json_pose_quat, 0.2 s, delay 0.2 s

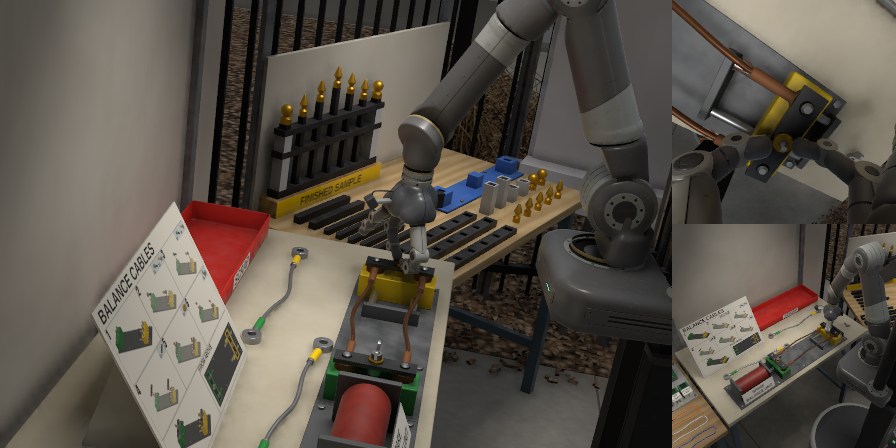R 412 -133 925, 2 -4 -100, 41 -91 5, 21, tips 0 -25 158, 30 124 157, 0 19 160, -30 124 157. Camera 548 1756 1751, 0 -93 -38, -99 -5 13
{"arm": {"position": [0.412, -0.133, 0.925], "rotation": [0.024, 0.978, 0.208, 0.005], "gripper": 0.021, "thumb": [0.000, -0.025, 0.158], "index": [0.030, 0.124, 0.157], "middle": [0.000, 0.019, 0.160], "ring": [-0.030, 0.124, 0.157]}}

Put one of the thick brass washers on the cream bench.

{"arm": {"position": [0.411, -0.133, 0.926], "rotation": [0.024, 0.978, 0.208, 0.006], "gripper": 0.000, "thumb": [0.000, -0.019, 0.158], "index": [0.030, 0.125, 0.157], "middle": [0.000, 0.018, 0.160]}}
